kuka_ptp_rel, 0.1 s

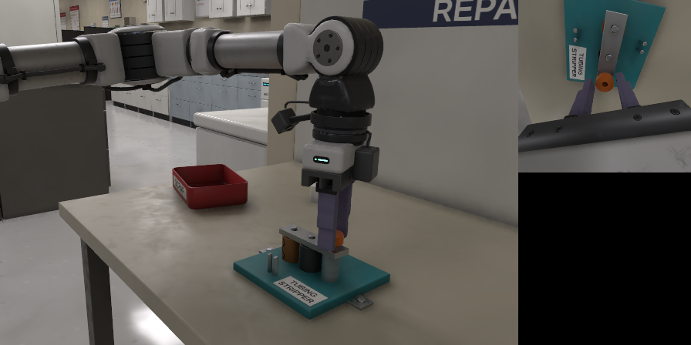R joints 4 96 88 93 84 92 165, 588 -422 74, 1 0 -100, 99 14 1, 36. Torso joints 582. Camera 112 -655 292, 78 57 -26, 60 -80 2

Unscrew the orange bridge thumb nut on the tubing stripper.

PTP_REL {A1 -0.03, A2 -0.01, A3 -0.02, A4 0.08, A5 0.01, A6 -0.05, A7 0.03}
GRIP(0.0)
